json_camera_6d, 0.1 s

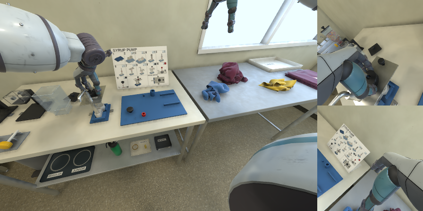R 279 -380 508, 0 73 68, -54 -57 62, 119, tips 21 -14 152, 30 130 154, 6 130 155. L -362 -79 582, 0 74 67, 96 19 -21, 42, tips 22 -28 153, 34 -90 154, 8 -90 154. Base. Camera 478, 0 -73 -68
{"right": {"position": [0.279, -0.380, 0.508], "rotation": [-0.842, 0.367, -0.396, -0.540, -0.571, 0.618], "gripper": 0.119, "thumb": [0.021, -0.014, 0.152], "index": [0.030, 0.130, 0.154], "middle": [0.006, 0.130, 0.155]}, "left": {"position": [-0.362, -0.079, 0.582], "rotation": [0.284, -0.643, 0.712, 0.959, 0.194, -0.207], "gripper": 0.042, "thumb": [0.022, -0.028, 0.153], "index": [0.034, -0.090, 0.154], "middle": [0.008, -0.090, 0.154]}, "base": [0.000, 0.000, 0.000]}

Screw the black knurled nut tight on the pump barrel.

{"right": {"position": [0.277, -0.380, 0.506], "rotation": [-0.841, 0.369, -0.394, -0.540, -0.571, 0.618], "gripper": 0.119, "thumb": [0.021, -0.014, 0.152], "index": [0.030, 0.130, 0.154], "middle": [0.006, 0.130, 0.155]}, "left": {"position": [-0.363, -0.079, 0.581], "rotation": [0.440, -0.609, 0.660, 0.898, 0.299, -0.323], "gripper": 0.027, "thumb": [0.023, -0.061, 0.143], "index": [0.032, -0.073, 0.150], "middle": [0.008, -0.073, 0.148]}, "base": [0.000, 0.000, 0.000]}
